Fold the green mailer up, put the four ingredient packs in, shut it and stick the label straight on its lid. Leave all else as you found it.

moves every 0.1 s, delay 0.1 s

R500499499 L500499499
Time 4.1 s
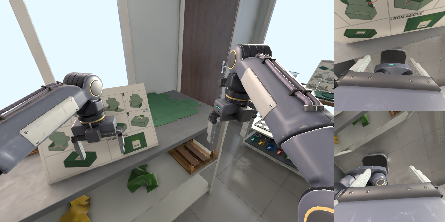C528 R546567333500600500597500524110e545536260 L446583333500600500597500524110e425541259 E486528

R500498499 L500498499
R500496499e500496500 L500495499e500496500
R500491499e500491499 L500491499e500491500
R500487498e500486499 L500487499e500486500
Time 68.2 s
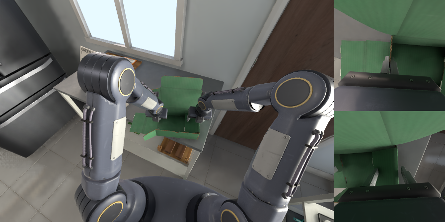C552 R537662360496596527599507490065e562546299 L485665368504594534599500488002e466544309 E508552

R512514503511501493500
R513512507508501496500
R511508506505501499500
R505503503
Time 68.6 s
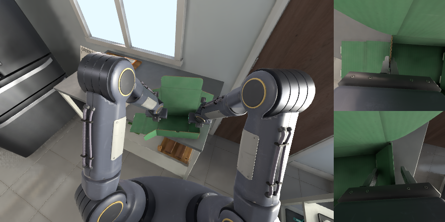C552 R541667362504592539599500489065e550546300 L486665368504594534599500488002e466544309 E508552

hold
R500499500500500499500
hold
R500499499500500500460
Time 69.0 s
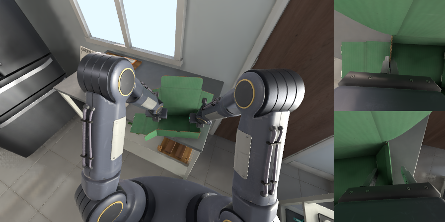C552 R542668362504591541599500489065e547546300 L485665368504594534599500488002e466544309 E508552

R501500499500500500460
R501500499500500500460
hold
R500499499500500500460
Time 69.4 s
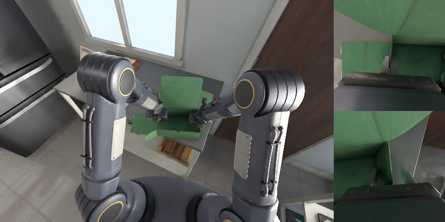C552 R542668362504591541599500489049e548546300 L485665368504594534599500488002e466544309 E508552

R500499499500500499460
R502500498500500499472
hold
hold
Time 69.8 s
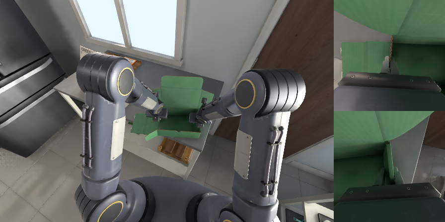C552 R542667362503591541599501490012e548546300 L485665368504594534599500488002e466544310 E508552

hold
R500504500500501499497
R500508499500500500500
R501511499
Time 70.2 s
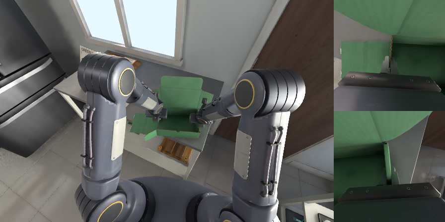C552 R543668362504591541600500490009e548546300 L485665368504594534599500488002e466544310 E508552

R500514499
R500516499500501500509
R500517499
R500512500
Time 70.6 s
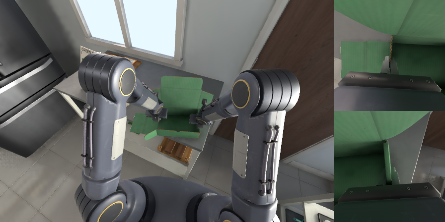C552 R543670362504591541600500490010e546547302 L485665368504594534599500488002e466544310 E508552

R501510500
R501510500
hold
R500504501
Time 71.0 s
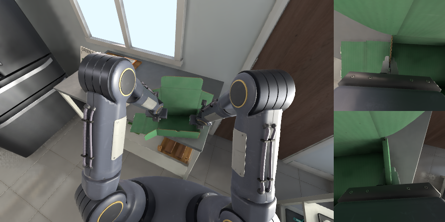C552 R543671362504592540600500490010e547548303 L485666368504594534599500488002e467544310 E508552

R501499501
R501498501
hold
R500499500
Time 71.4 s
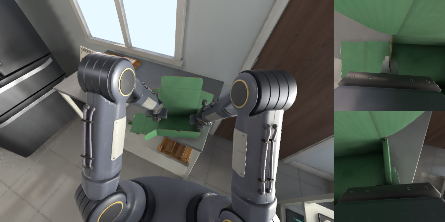C552 R543671362503592540600500490010e546548302 L485665368504594534599500488002e466544309 E508552

hold
L500499499500500500500
hold
hold
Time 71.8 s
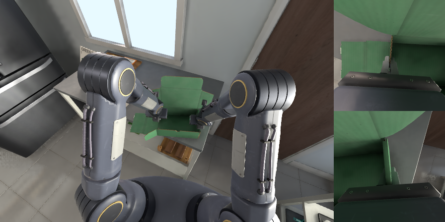C552 R543671362503591540600500490010e546548302 L485665368504594534599500488002e466544309 E508552

hold
R500499500501500499490 L500500499500500500540
L500500499500500500540
L500500499500500500540
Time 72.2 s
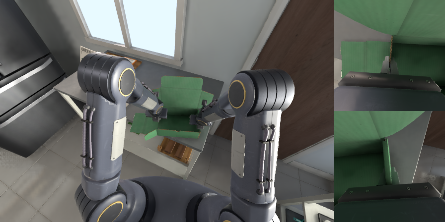C552 R543671362504591541600500490010e545548302 L485665368504594534599500488002e466544309 E508552

R500500499 L500500499500500500540
R500500499 L500499499500500500540
R500500499500500500500 L500499499500500500530
hold
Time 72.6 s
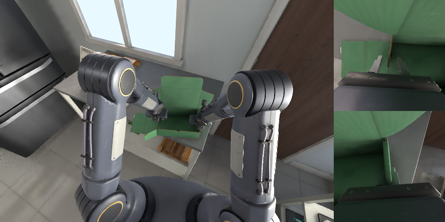C552 R543671362504591541600500490009e544548302 L485665368504594534599500488042e466544309 E508552

hold
hold
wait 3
L500499498
L499488494492498501500
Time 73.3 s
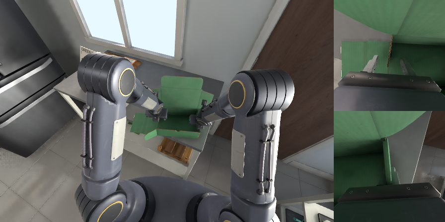C552 R543671362504591540600500490009e545548302 L485665368504594534599500488065e466544309 E508552

L497472488485496502500
L491463480482497502500
L486464472483499501500
L479476463488500501500
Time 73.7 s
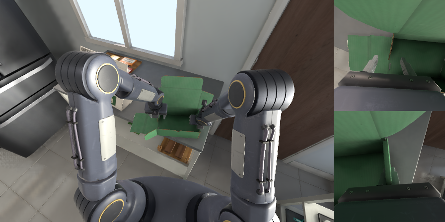C552 R543671362504591540600500490009e545548302 L484656363501598518600500492065e456541306 E508552

L474489455492500501500
L473497450494500500500
L473499449495500500500
L474503452495500501500
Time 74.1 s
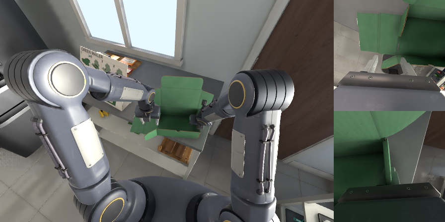C552 R543671362504591540600500490009e545548302 L473650343501600503600499492065e443534293 E508552

L477509458496500501500
L485523473
L494536488499500500500
L498544497
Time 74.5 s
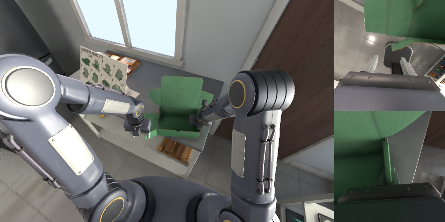C552 R543671362504591540600500490009e545548302 L465654330500600499600500492065e440533290 E508552

L499541500
L493529506
L485512515
L483502527
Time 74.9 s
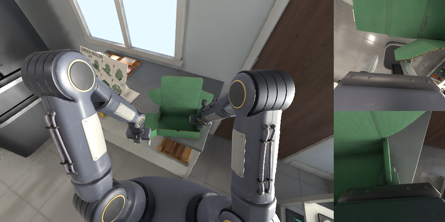C552 R543671362504591540600500490009e545548302 L462671331500600498600500491065e445541306 E508552

L488500537
L500500541
L512500541
L524500535
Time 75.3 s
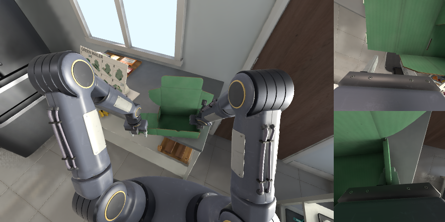C552 R543671362504591540599500490009e546548302 L459672344500600498600500492064e443544311 E508552

L533500529
L539499519
L543499511
L539499496
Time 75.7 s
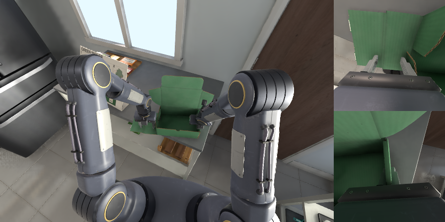C552 R543671362504591540599500490009e545548302 L471672357500600498600500491064e450549317 E508552

L534499482
L524499474
L514499474
L505499482
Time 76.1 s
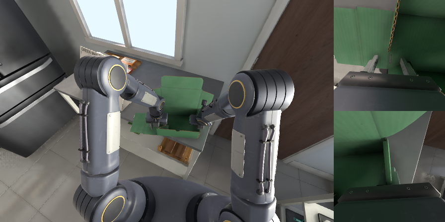C552 R543671362504591540600500491009e545548302 L486672350500600499600500492064e460548315 E508552

hold
L500500497
L500500500
L497499512
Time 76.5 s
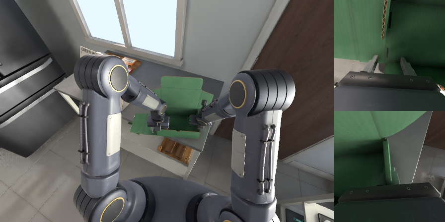C552 R543671362504591540600500491009e545548302 L487672347500600499600500492064e461547314 E508552

L493498528
L492493538
L495487540
L497472529
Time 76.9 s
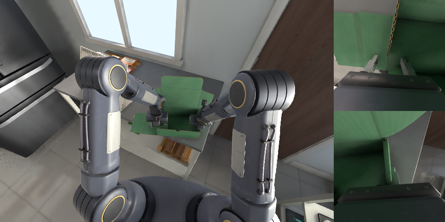C552 R543671362504591540600500490009e545548302 L484670360500600498600500492065e458551319 E508552

L498459512
L492455502
L483462498
L468478499
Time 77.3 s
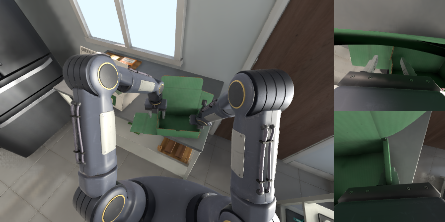C552 R543671362504591541600500490009e545548302 L483656365500600499600500491065e454546314 E508552

L455494501
L448505503
L448509504
L450512504
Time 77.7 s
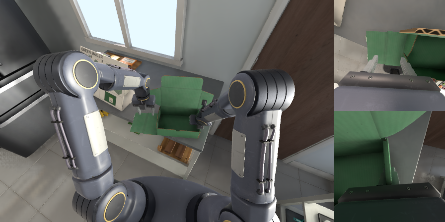C552 R543671362504591540600500490009e545548302 L464652366500600498600500492065e442544310 E508552

L450516505
L451519506
L453521506
L461524504
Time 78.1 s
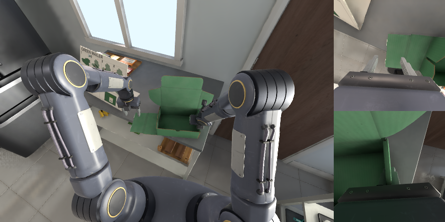C552 R543671362504591540600500490009e545548302 L445658368500600499600499491065e436546312 E508552

L473526503
L486525500
L494523499
L500514499
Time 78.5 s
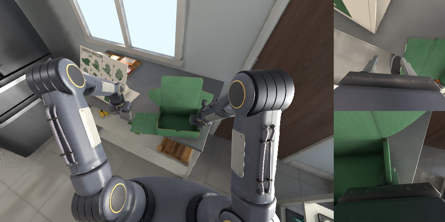C552 R543671362504591540600500490009e546548302 L433669370500600498600499492065e430553317 E508552

hold
L501499499
hold
hold
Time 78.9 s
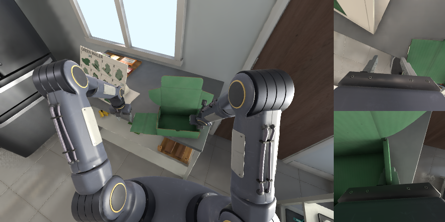C552 R543671362504591540600500490009e545548302 L432673370500600499600500492065e430555319 E508552

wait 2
L501498498
hold
L501499499
hold
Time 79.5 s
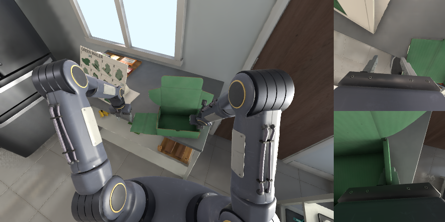C552 R543671362504591540600500490009e545548302 L433673370500600499600500492065e430554319 E508552

hold
L502501503
L504502506501501500500
L505502505
L505500501501501500500
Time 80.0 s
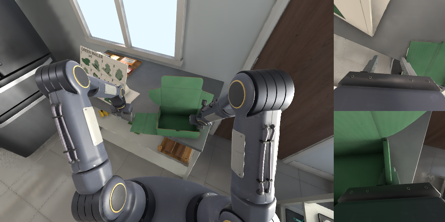C552 R543671362504591540600500490009e545548302 L434674371500600499600500491065e431555320 E508552

L506499498
L506498498
L504496499
L504494499500500499500
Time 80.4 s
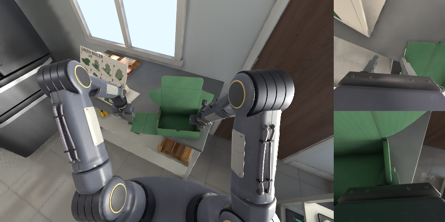C552 R543671362504591540600500490009e545548302 L435673371500600500600500490064e432555320 E508552

L505493499500500494500
L506492498499500488500
L508490498498500483500
L512489498498500481500
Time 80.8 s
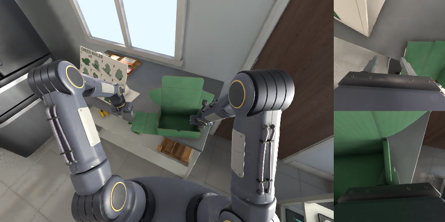C552 R544671362505591540600499490009e545548302 L436671371510599499599490491064e428555318 E508552

L517489498498500480500
L522489497498500480500
L528486496498501482500
L533483495499501486500
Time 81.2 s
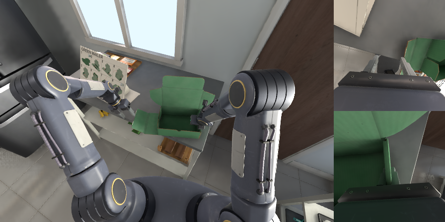C552 R544671362504591540599500490009e546548302 L443665371539592496592461491064e416558315 E508552

L533479495
L532475495500500497500
L533476496
L535478496
